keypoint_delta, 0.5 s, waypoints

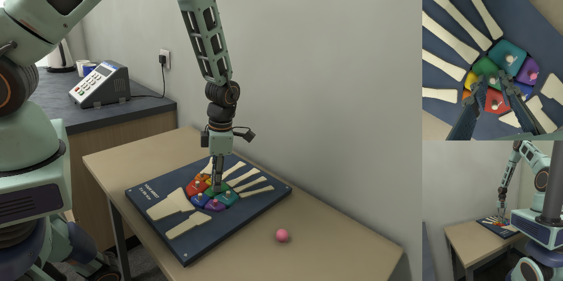R 38 463 608, 0 100 0, 9 0 -100, 24. Base. Camera 516, 2 47 88, 100 -5 0

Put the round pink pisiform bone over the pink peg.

R504479496500500501501500501 B500500500
